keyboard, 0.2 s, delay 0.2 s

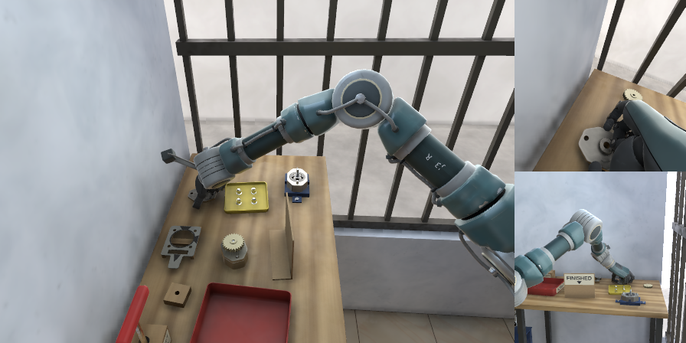R -167 624 723, -34 94 5, 13 -1 99, 29, tips 16 17 107, 16 78 107, 6 44 70, -10 40 62, -21 40 56. Base. Camera 621, -2 60 80, 100 3 0

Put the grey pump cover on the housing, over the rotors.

> d18 r20 w2 q8 x15 thumb 0 2 0 index 0 -1 0 middle 0 0 -1 ring 0 1 -2 little 0 0 -1
